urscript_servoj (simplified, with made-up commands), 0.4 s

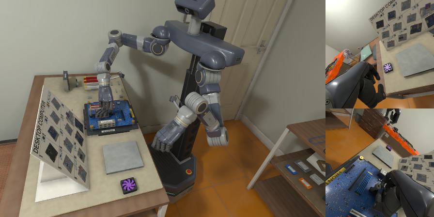R joints 49 85 -105 95 107 -44 -40, 463 -111 76, 0 0 -100, 27 96 0, 9, tips 18 30 106, 18 64 108, 7 44 74, -10 40 66, -21 39 59. L joints 72 45 -46 116 46 -102 4, 432 353 182, 0 0 -100, -100 0 0, 4, tips 18 -33 107, 18 -61 108, 6 -43 74, -10 -40 66, -21 -39 59. Torso joints 540. Base. Camera 836 772 797, -54 -61 -58, -80 58 14
right: servoj([0.8615, 1.4876, -1.8412, 1.6528, 1.8740, -0.7662, -0.7009])
right: rq_move(231)
right: set_thumb([0.018, 0.030, 0.106])
right: set_index([0.018, 0.064, 0.108])
right: set_middle([0.007, 0.044, 0.074])
right: set_ring([-0.010, 0.040, 0.066])
right: set_little([-0.021, 0.039, 0.059])
left: servoj([1.2519, 0.7790, -0.8058, 2.0232, 0.8069, -1.7725, 0.0765])
left: rq_move(245)
left: set_thumb([0.018, -0.033, 0.107])
left: set_index([0.018, -0.061, 0.108])
left: set_middle([0.006, -0.043, 0.074])
left: set_ring([-0.010, -0.040, 0.066])
left: set_little([-0.021, -0.039, 0.059])
set_torso([0.540])
set_base([0.000, 0.000, 0.0000])

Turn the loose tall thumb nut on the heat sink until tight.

right: servoj([0.8249, 1.5242, -1.8763, 1.7209, 1.8259, -0.6968, -0.5841])
right: rq_move(232)
right: set_index([0.018, 0.064, 0.107])
right: set_middle([0.007, 0.043, 0.074])
right: set_ring([-0.010, 0.040, 0.065])
right: set_little([-0.021, 0.039, 0.060])
left: servoj([1.2555, 0.7801, -0.8024, 2.0275, 0.8115, -1.7761, 0.0759])
left: rq_move(246)
left: set_index([0.018, -0.060, 0.108])
left: set_little([-0.020, -0.040, 0.058])
set_base([0.000, 0.000, -0.0004])
